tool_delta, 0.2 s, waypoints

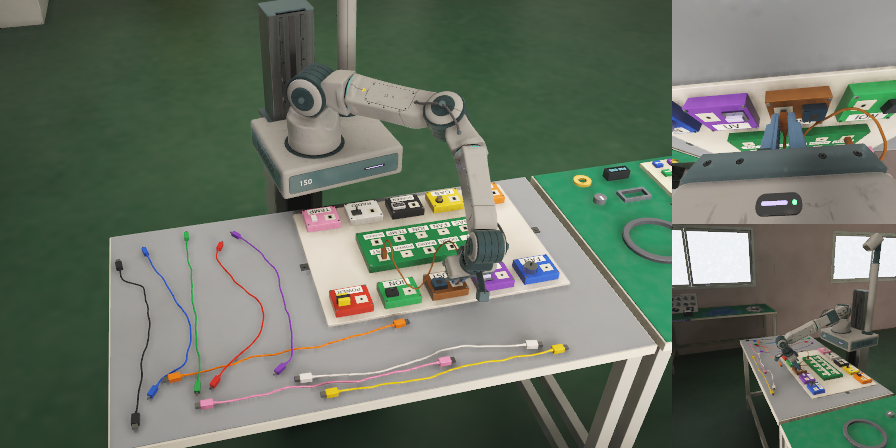R 293 1186 1299, -11 86 50, -97 1 -23, 11. Base. Camera 1241, 0 62 79, 100 0 0

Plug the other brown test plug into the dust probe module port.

R507501512500500500490 B500500500
